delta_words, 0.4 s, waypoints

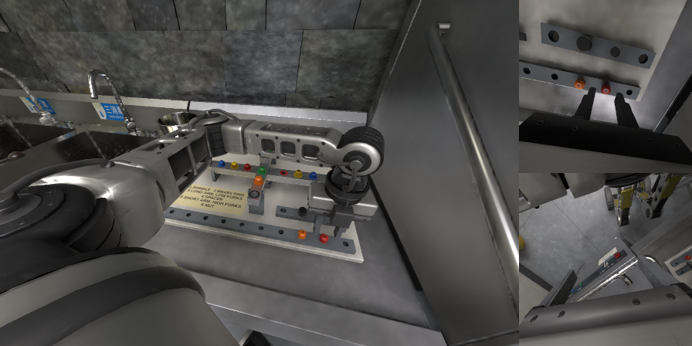R 324 118 -136, 0 100 0, -77 0 64, 110. L 153 345 228, 1 100 0, 98 0 -21, 35. Base. Head 40 38. Camera 414, 0 62 79, 100 0 0

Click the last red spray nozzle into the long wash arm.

R right 0 L right 1 down 4 away 1 tipaway 0 B500500500 E499500
